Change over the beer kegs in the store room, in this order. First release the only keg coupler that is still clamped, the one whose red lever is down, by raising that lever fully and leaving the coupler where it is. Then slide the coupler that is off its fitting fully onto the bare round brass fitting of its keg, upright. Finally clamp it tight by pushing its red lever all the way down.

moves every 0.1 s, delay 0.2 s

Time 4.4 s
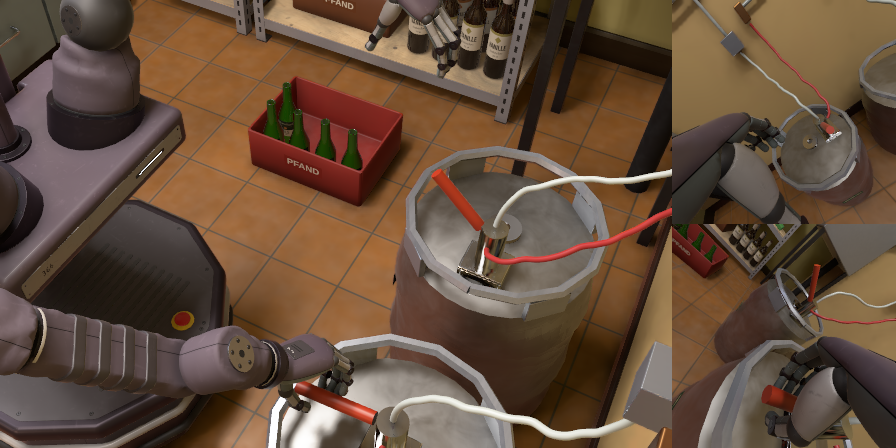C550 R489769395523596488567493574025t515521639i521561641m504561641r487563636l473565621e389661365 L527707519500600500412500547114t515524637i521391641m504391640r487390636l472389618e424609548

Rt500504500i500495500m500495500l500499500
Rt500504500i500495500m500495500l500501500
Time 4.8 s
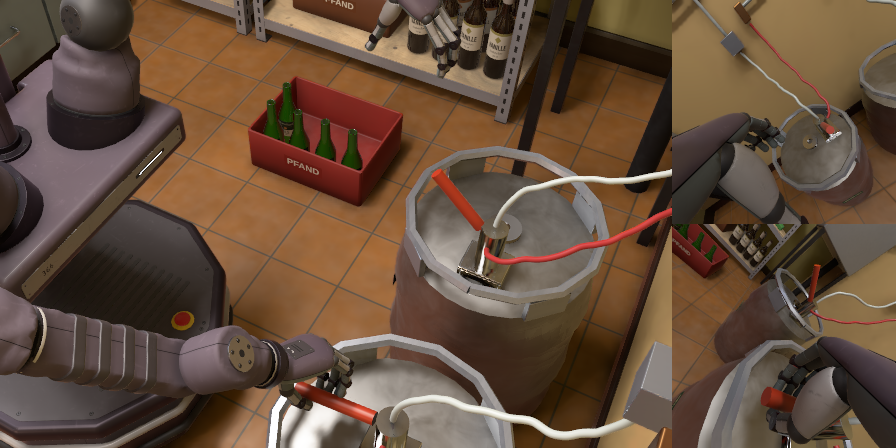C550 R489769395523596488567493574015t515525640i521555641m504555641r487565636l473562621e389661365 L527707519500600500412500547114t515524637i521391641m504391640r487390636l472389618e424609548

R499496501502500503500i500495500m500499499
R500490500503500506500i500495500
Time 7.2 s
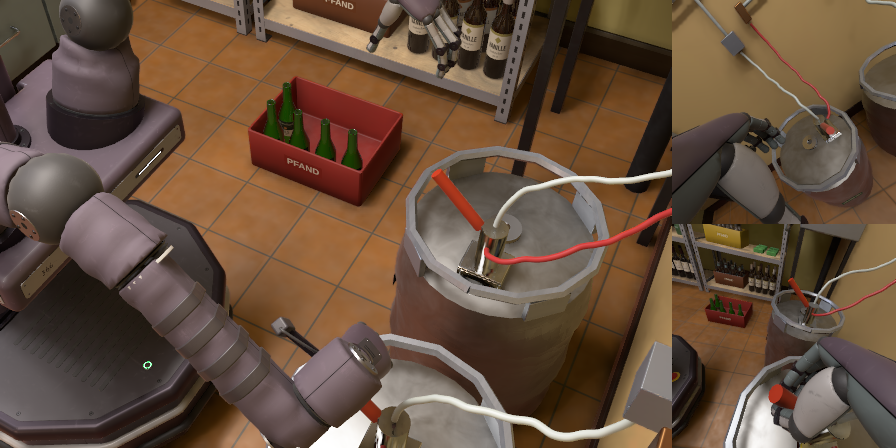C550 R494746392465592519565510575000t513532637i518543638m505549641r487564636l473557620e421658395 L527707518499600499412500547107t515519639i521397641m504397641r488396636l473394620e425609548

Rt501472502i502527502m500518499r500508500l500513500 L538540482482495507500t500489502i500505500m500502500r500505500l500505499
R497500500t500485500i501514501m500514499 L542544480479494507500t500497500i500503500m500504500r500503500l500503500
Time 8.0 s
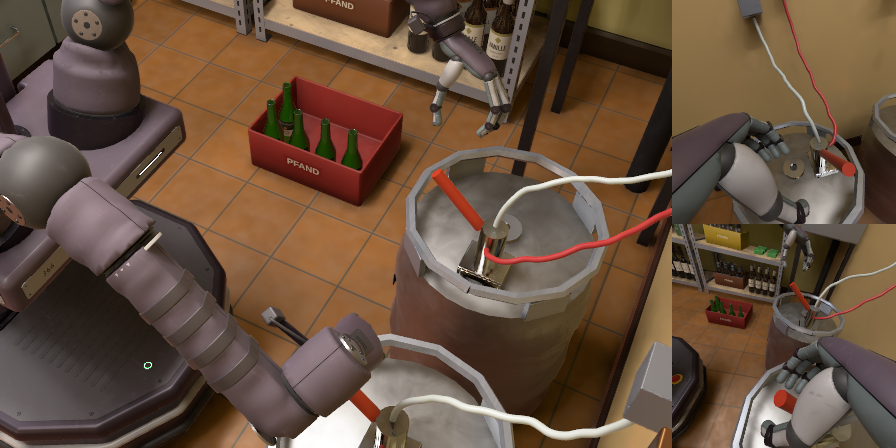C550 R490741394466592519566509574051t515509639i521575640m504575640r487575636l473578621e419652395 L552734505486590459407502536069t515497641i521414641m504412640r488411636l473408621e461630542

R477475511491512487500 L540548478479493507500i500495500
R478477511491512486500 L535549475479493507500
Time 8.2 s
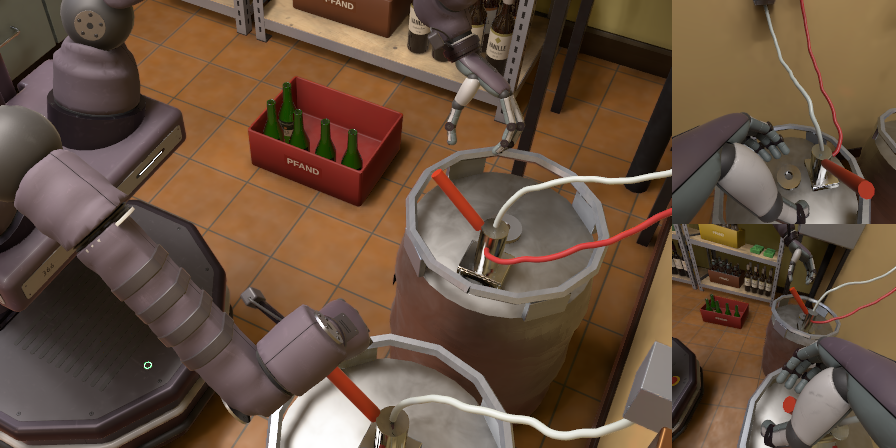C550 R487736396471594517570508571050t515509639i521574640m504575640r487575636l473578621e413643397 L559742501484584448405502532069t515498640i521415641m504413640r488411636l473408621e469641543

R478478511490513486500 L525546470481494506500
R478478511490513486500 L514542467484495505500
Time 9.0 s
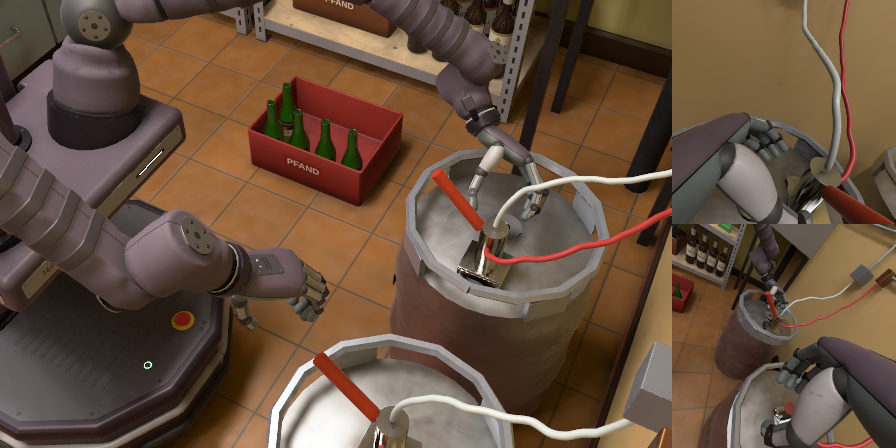C550 R476723402505600500587496548050t515509639i521574640m504575640r487575636l473578621e379616401 L571765483482562423403500523078t515505639i521412641m504412640r488411636l473408621e485678542

L499499499
hold
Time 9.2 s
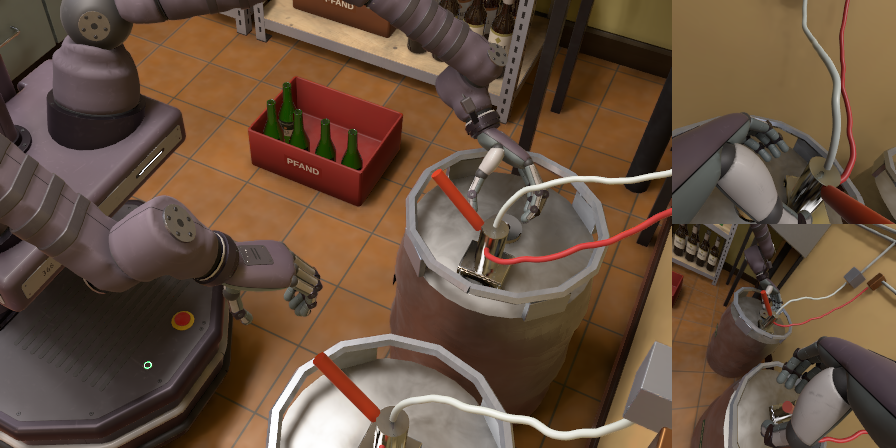C550 R474721403508600497589495546050t515509640i521574640m504575640r487575636l473578621e374614402 L571765483482562423403500522078t515505639i521412641m504412640r488411636l473408621e485678542

hold
hold
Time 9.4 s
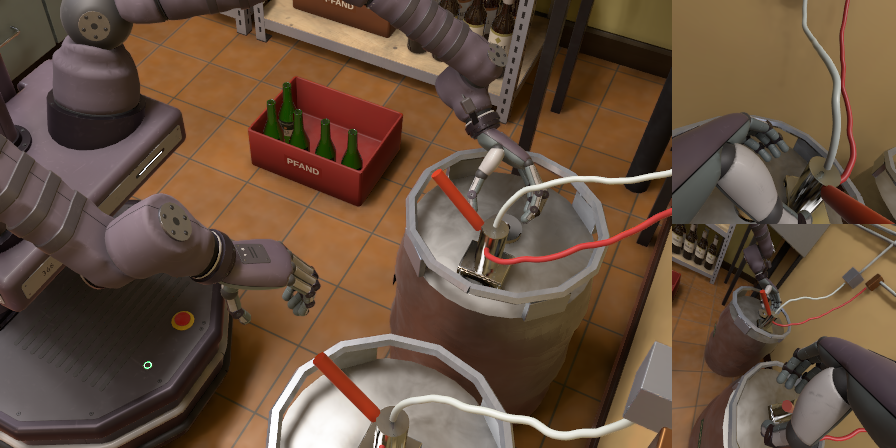C550 R474721403508600496589494545050t515509640i521574640m504575640r487575636l473578621e372614402 L571765483482562423403500522078t515505639i521412641m504412640r488411636l473408621e485678542

hold
hold
L498497500
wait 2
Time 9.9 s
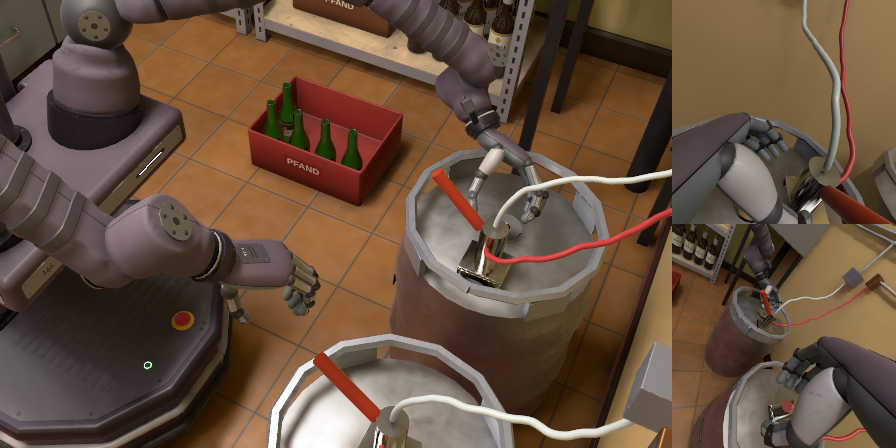C550 R474721403508600496589494545050t515509640i521574640m504575640r487575636l473578621e372614402 L571765483482562423403500522078t515505639i521412641m504412640r488411636l473408621e485678542

hold
hold
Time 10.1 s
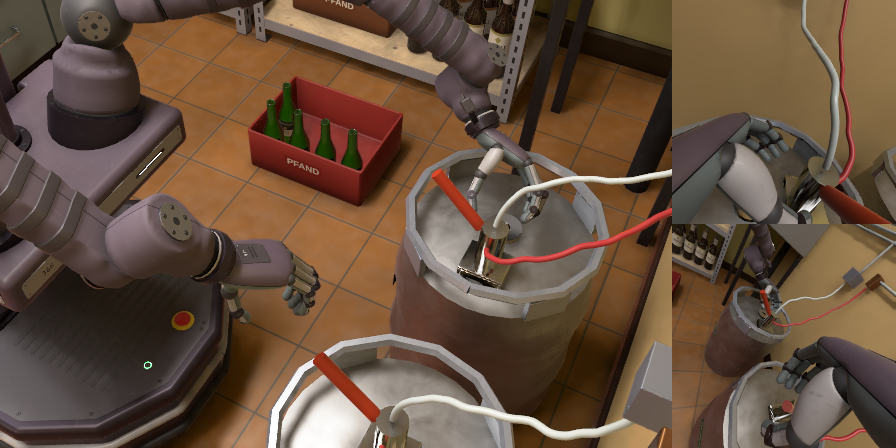C550 R474721403508600496589494545050t515509640i521574640m504575640r487575636l473578621e372614402 L570765483482562423403500522078t515505639i521412641m504412640r488411636l473408621e485678542

L497504493t500495500i500505500m500505500r500505500l500504500
L495511485
L493517476t500495500i500505500m500505500r500505500l500504500
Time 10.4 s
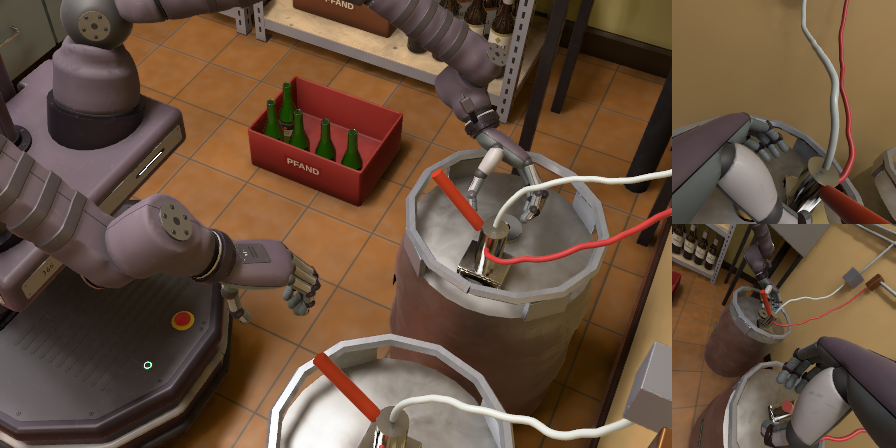C550 R474721403508600496589494545050t515509640i521574640m504575640r487575636l473578621e372614402 L570765483482562423403500522078t515505639i521412641m504412640r488411636l473408621e485677542

L493520472t500496500i500505500m500505500r500505500l500505500
L493520472500501500500t500496500i500505500m500505500r500505500
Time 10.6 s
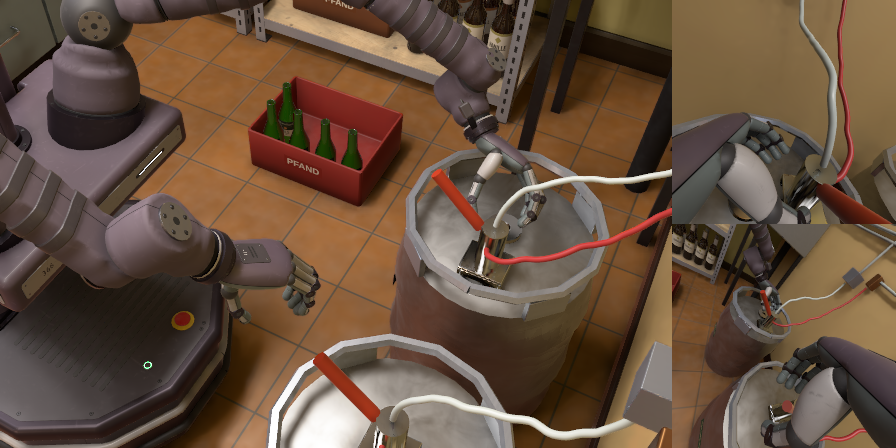C550 R474721403508600496589494545050t515509640i521574640m504575640r487575636l473578621e372614402 L570767480482562423403500522069t515500639i521416641m504416640r488415636l473412621e485678541

L493517476i500505500m500505500r500505500l500505500
L495511484t500497500i500505500m500505500r500505500l500505500
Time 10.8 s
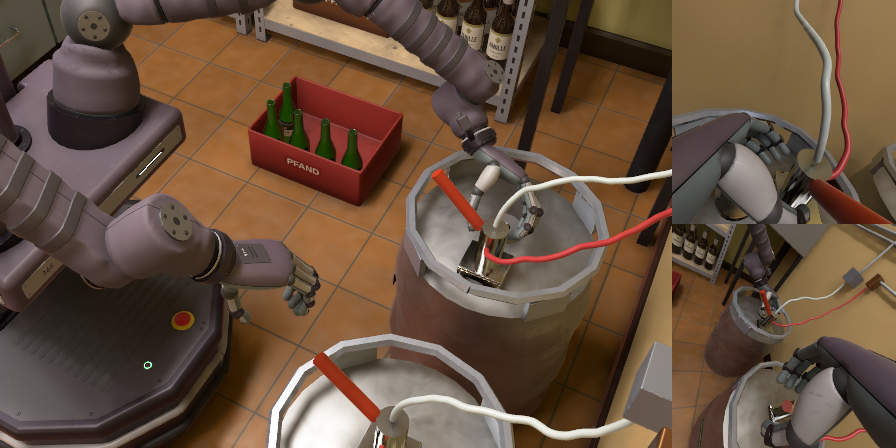C550 R474721403508600496589494545050t515509640i521574640m504575640r487575636l473578621e372614402 L569770476482562423403500523064t515498639i521419641m504419640r488418636l473414621e485680540

Lt500497500i500505500m500505500r500505500l500505500
Lt500497500i500505500m500504500r500505500l500505500
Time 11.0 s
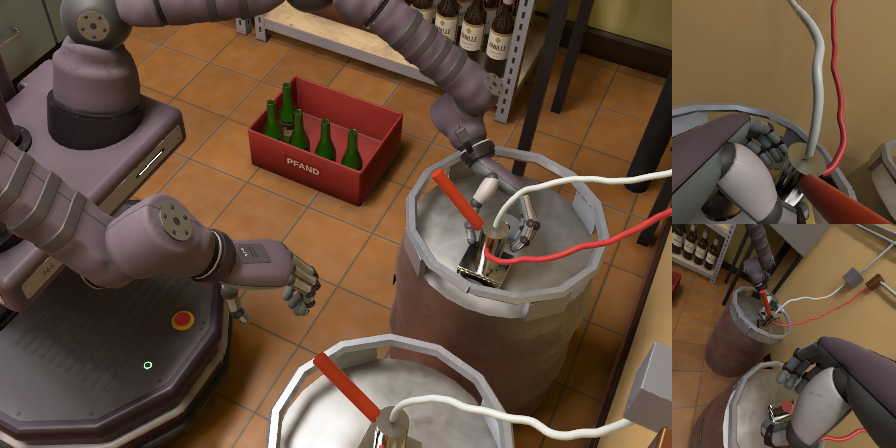C550 R474721403508600496589494545050t515509640i521574640m504575640r487575636l473578621e372614402 L568773472481561423403500523059t515496639i521422641m504422640r488421636l473417621e486683538

Lt500497500i500505500m500504500r500505500l500505500
Lt500497500i500505500m500504500r500505500l500505500
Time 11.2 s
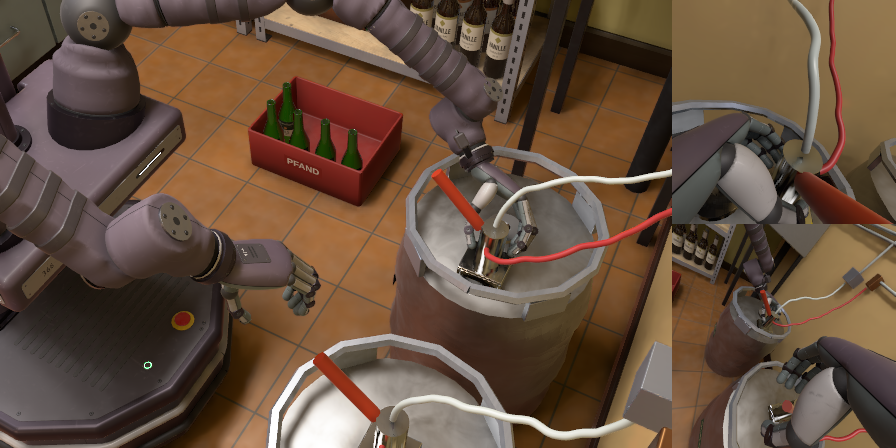C550 R474721403508600496589494545050t515509640i521574640m504575640r487575636l473578621e372614402 L567774470481562423403500523054t515494639i521425641m504425640r488424636l473420621e486684537

Lt500496500i500505500m500504500r500505500l500505500
Lt500501500i500505500m500504500r500505500l500505500
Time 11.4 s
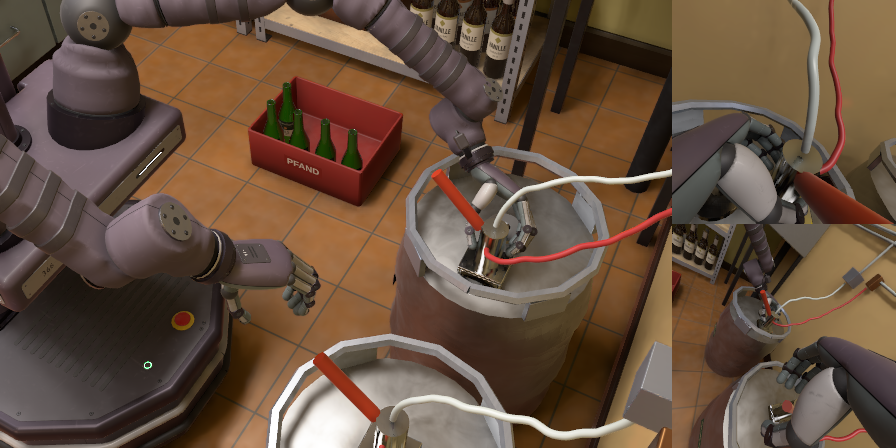C550 R474721403508600496589494545050t515509640i521574640m504575640r487575636l473578621e372614402 L567774470481562423403500523050t515493639i521428641m504427640r488427636l473424621e486684537

Lt500502500i500505500m500504500r500505500l500505500
Li500505500m500504500r500505500l500505500
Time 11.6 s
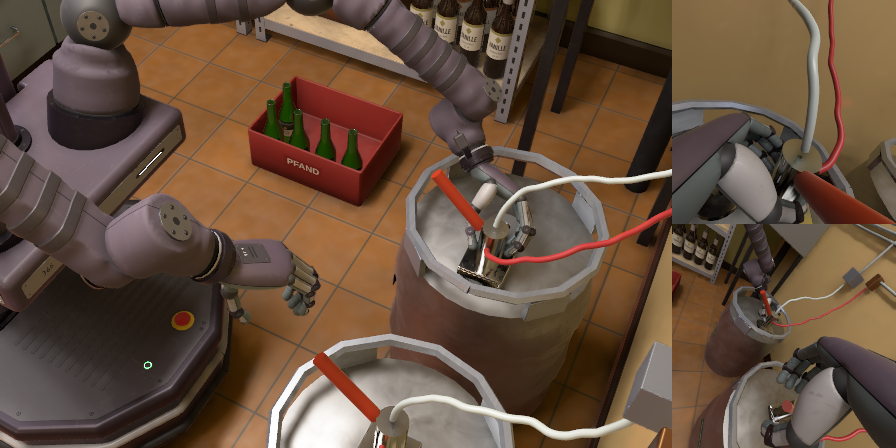C550 R474721403508600496589494545050t515509640i521574640m504575640r487575636l473578621e372614402 L567774470481562423403500523045t515491639i521431641m504430640r488430636l473427621e486684537

Lt500493500i500503499m500501500r500504500l500505500
Lt501477497i499510496m500504498
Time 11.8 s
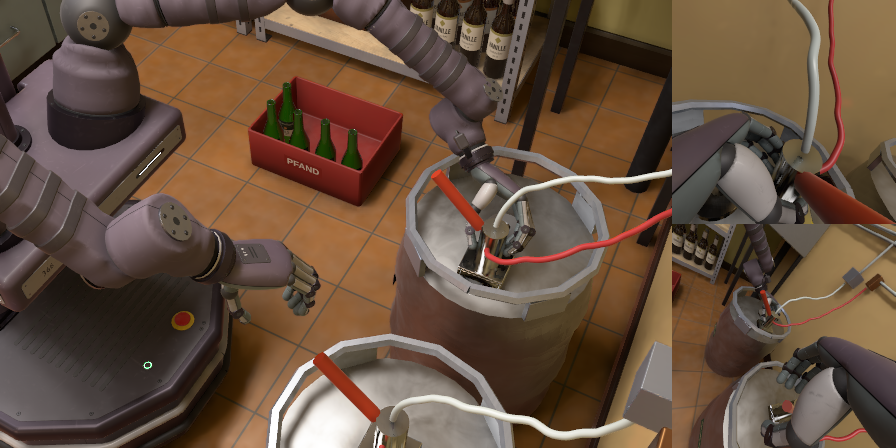C550 R474721403508600496589494545050t515509640i521574640m504575640r487575636l473578621e372614402 L567774470482562423403500523045t515493639i521433641m504432640r488433636l473430621e486684537

Lt502463493i499517494m500507497
Lt502461491i499520493m500510496r500506498
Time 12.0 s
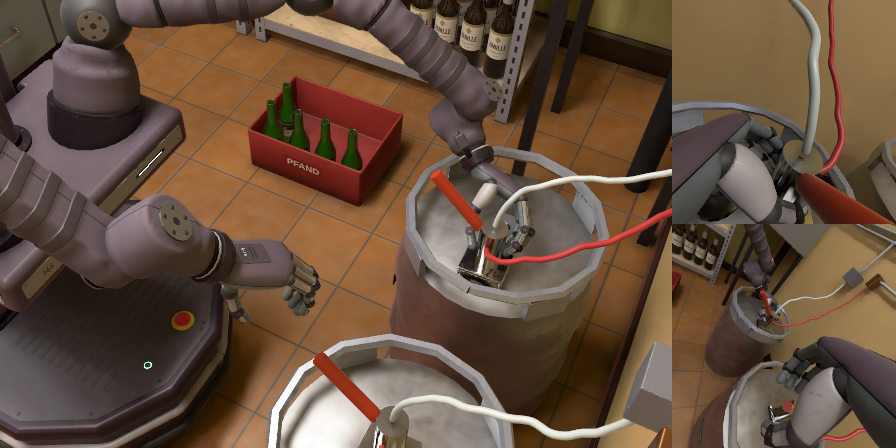C550 R474721403508600496589494545050t515509640i521574640m504575640r487575636l473578621e372614402 L567774470481562423403500523043t515492640i521434641m504432640r488436636l473433621e486684537

Lt502461490i499523492m500513496l500503500
Lt502461490m500514496
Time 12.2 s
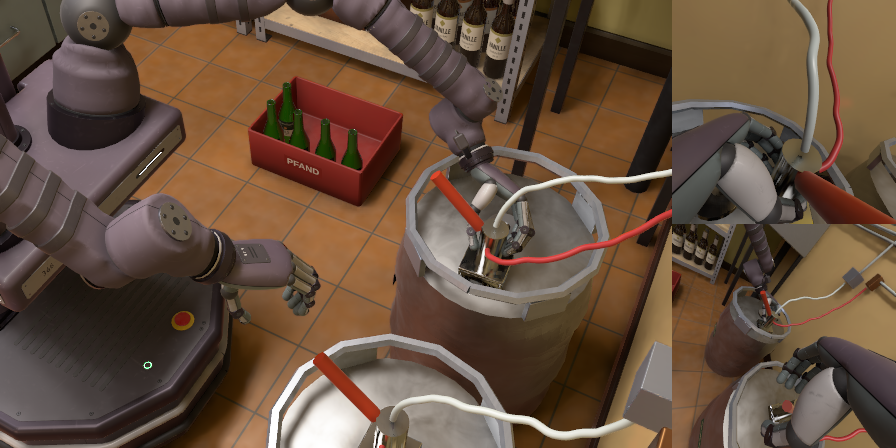C550 R474721403508600496589494545050t515509640i521574640m504575640r487575636l473578621e372614402 L567774470481562423403500523040t516489639i521434640m504432640r488435636l473434621e486684537

L499498500r501506498l500503500
L500494501t502460489
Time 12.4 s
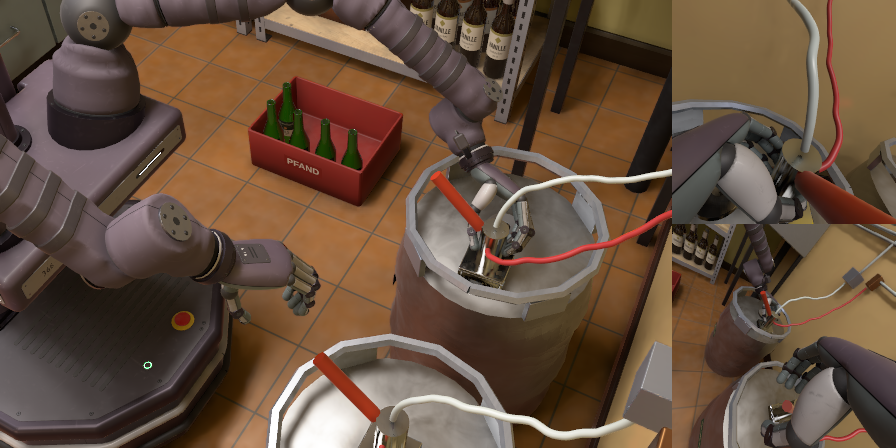C550 R474721403508600496589494545050t515509640i521574640m504575640r487575636l473578621e372614402 L567774470482562423403500523040t516489640i521435640m504433640r487437636l473435621e486684537

L501490502
L503488507
L505487510
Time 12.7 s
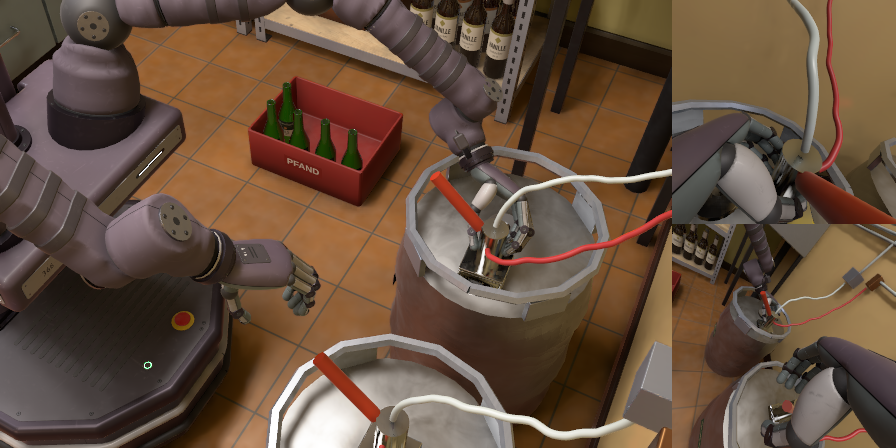C550 R474721403508600496589494545050t515509640i521574640m504575640r487575636l473578621e372614402 L567774470482562423403500523040t516489640i521435640m504433640r487437636l473437621e486684537

L506490513
L506491513
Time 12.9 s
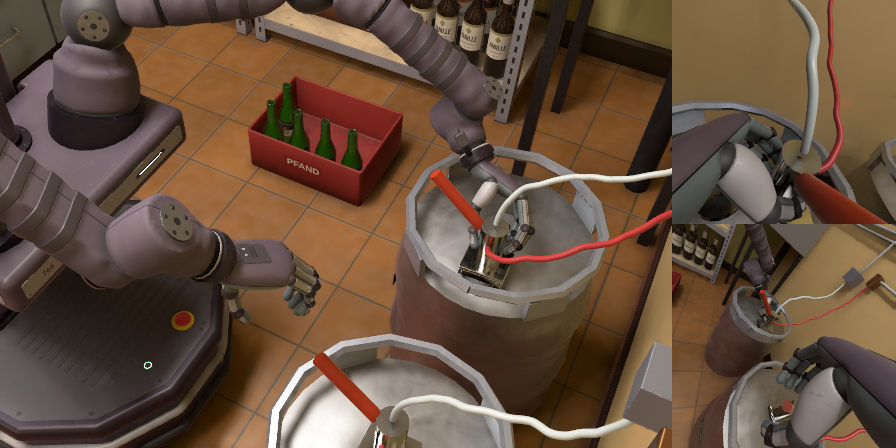C550 R474721403508600496589494545050t515509640i521574640m504575640r487575636l473578621e372614402 L568773471481562424403500523040t514489640i521435640m503433640r487436636l473437621e486683537

L504493509
hold
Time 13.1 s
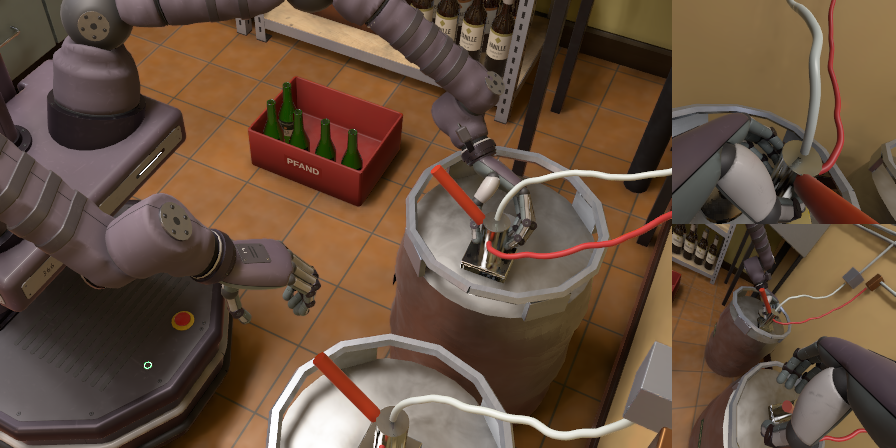C550 R474721403508600496589494545050t515509640i521574640m504575640r487575636l473578621e372614402 L569772473482562424403500523040t513489640i521435640m503433640r487436636l473437621e486682538

hold
Lt507459489r501506498
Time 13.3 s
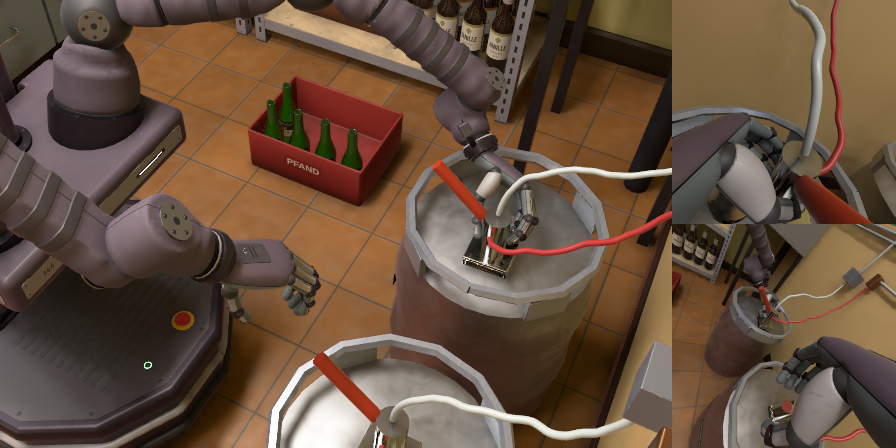C550 R474721403508600496589494545050t515509639i521574640m504575640r487575636l473578621e372614402 L570772475482562424403500523040t513489640i521436640m503433640r487436636l473437621e486683538

hold
hold
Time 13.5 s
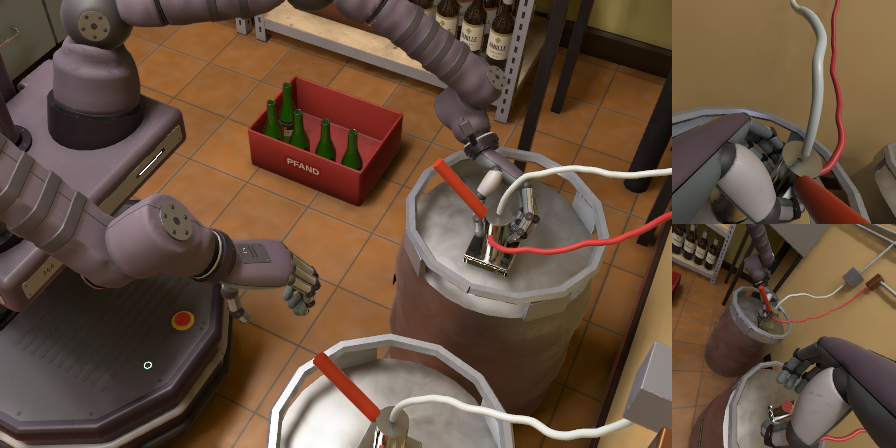C550 R474721403508600496589494545050t515509639i521574640m504575640r487575636l473578621e372614402 L570771475482562424403500523040t513489640i521436640m504433640r487436636l473437621e486683538

hold
hold
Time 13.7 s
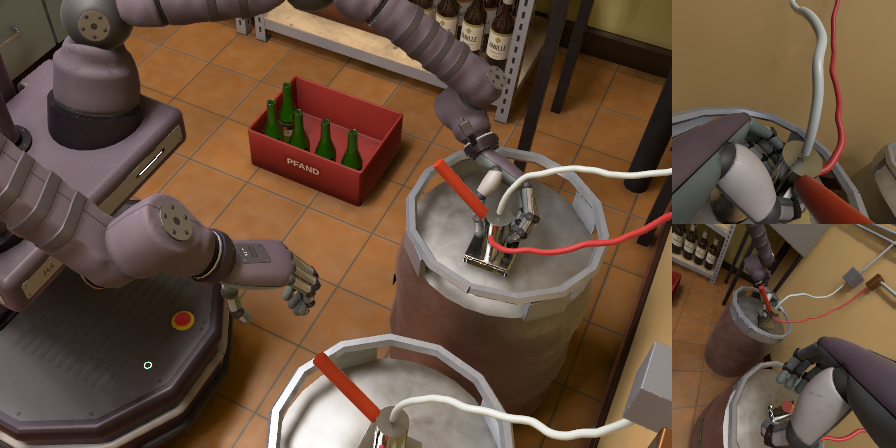C550 R474721403508600496589494545050t515509640i521574640m504575640r487575636l473578621e372614402 L570771475482562423403500523040t513489640i521436640m504433640r487436636l473437621e486683538

hold
L499496500
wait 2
L501497501500500503500
L502498502500500505500t508459488
L503500503
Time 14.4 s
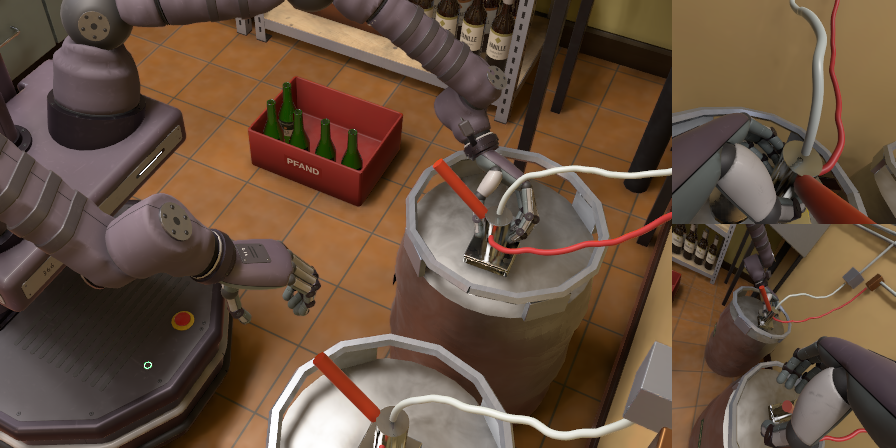C550 R474721403508600496589494545050t515509640i521574640m504575640r487575636l473578621e372614402 L570771475482562423403500523040t513489640i521436640m504433640r487436636l473437621e486683538

L502501504500499503500
L502500505
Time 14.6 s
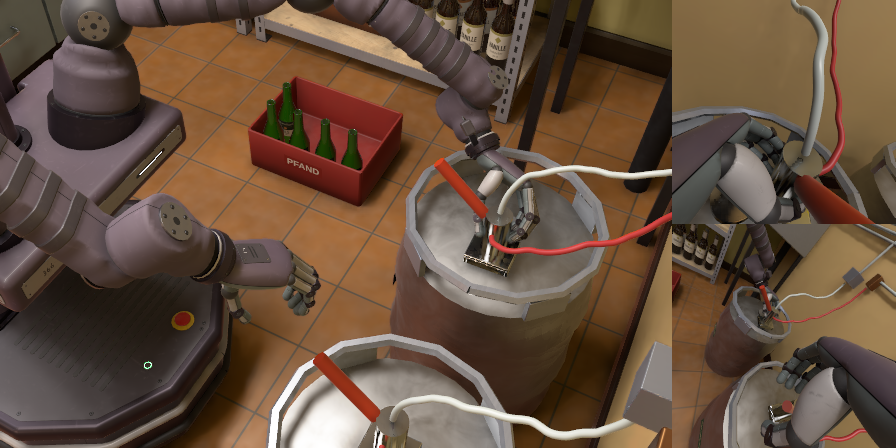C550 R474721403508600496589494545050t515509640i521574640m504575640r487575636l473578621e372614402 L570771475480561423403498524040t513490640i521436640m504433640r487436636l473437621e486683537

L502497506
L503496508501500500500
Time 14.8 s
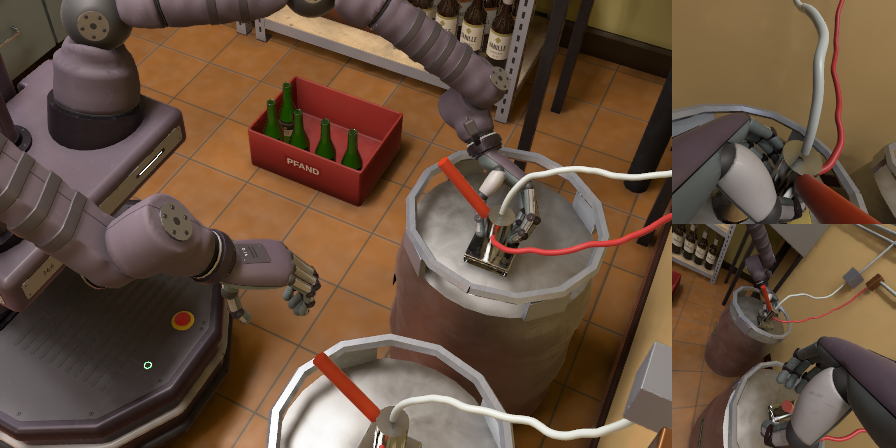C550 R474721403508600496589494545050t515509640i521574640m504575640r487575636l473578621e372614402 L570772476479561424403496524040t514489640i521435641m504433640r488436636l473437621e486684537

L504496509
L505496510502500500500
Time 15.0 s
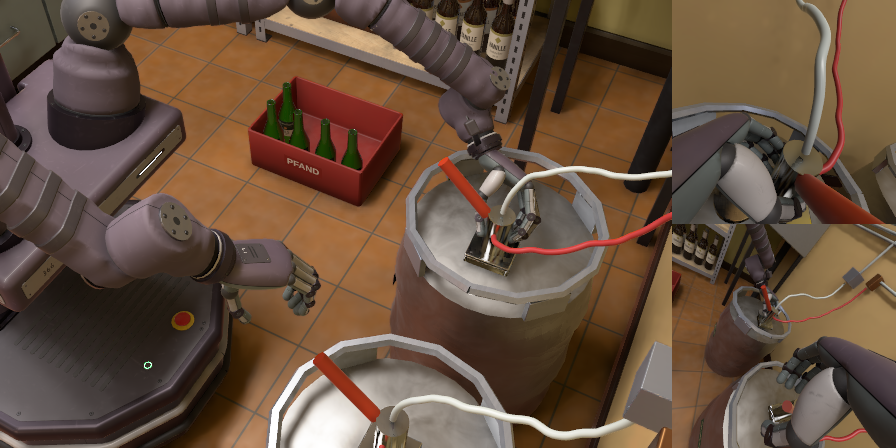C550 R474721403508600496589494545050t515509640i521574640m504575640r487575636l473578621e372614402 L571772477479561423403496523040t515489640i521435641m504433640r488436636l473437621e486685537

L505496511502500500500
L506495513502500500500
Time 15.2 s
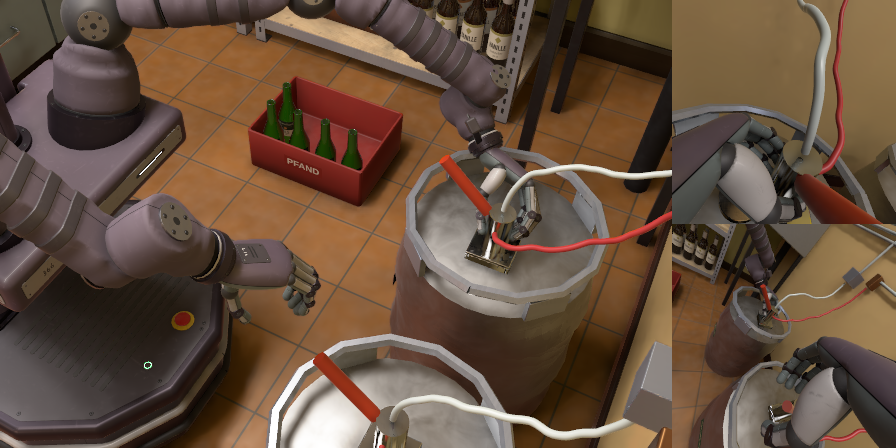C550 R474721403508600496589494545050t515509640i521574640m504575640r487575636l473578621e372614402 L572772478479561424403496523040t514489640i521435641m504433640r488436636l473437621e486685537

L507495515502500500500
L507496516
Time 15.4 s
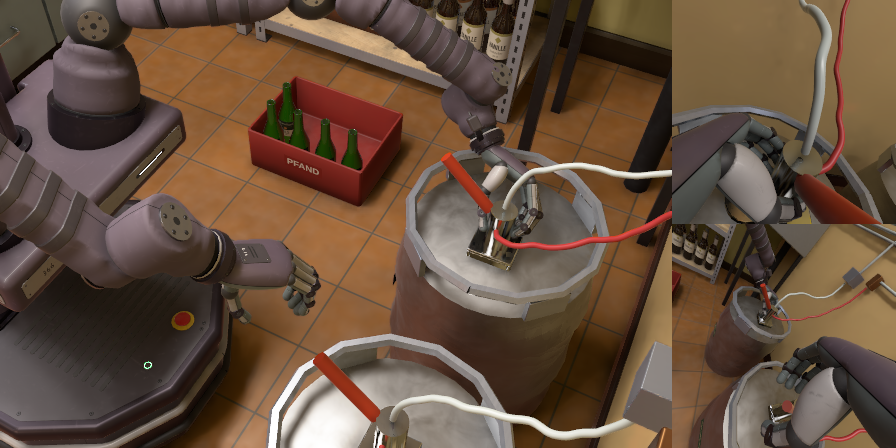C550 R474721403508600496589494545050t515509639i521574640m504575640r487575636l473578621e372614402 L573772480480562424403496523040t514489640i521435641m504433640r488436636l473437621e486686537

L508496516502499499500
L508497518
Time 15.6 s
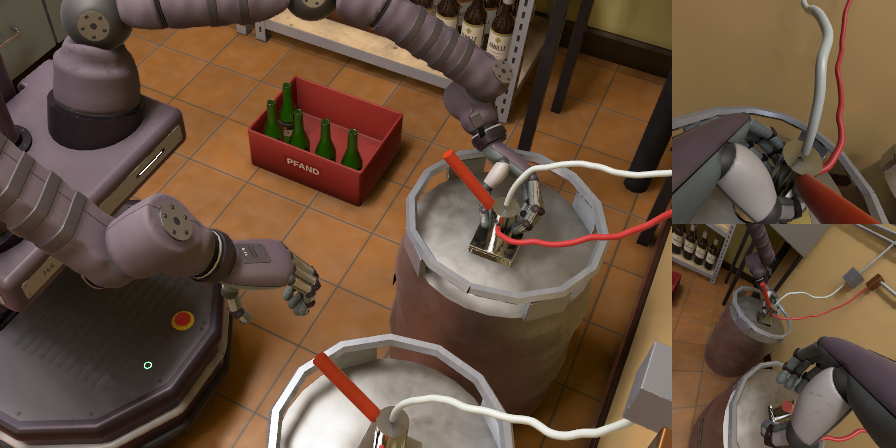C550 R474721403508600496589494545050t515509640i521574640m504575640r487575636l473578621e372614402 L574772482480563425403497524040t514489640i521435641m504433640r488436636l473437621e486686537

L508497518
L508497518
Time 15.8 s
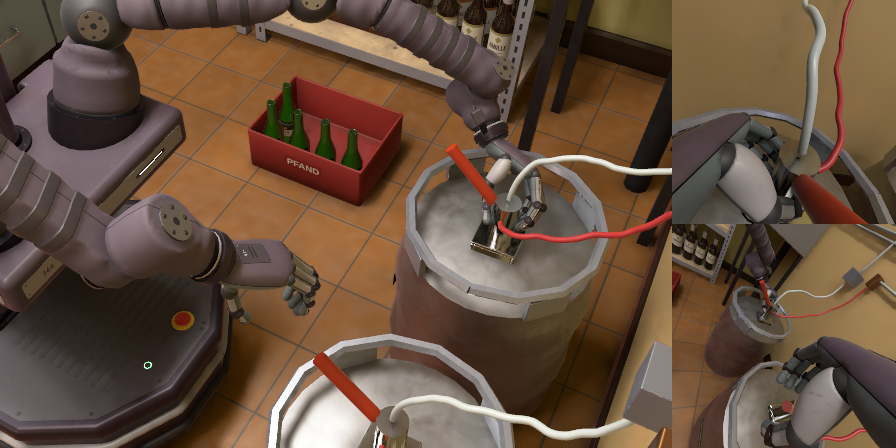C550 R474721403508600496589494545050t515509640i521574640m504575640r487575636l473578621e372614402 L575772484480564425403497524040t515489640i521435641m504433641r488437635l473437621e486687537

L508497517r500503499
L507497516
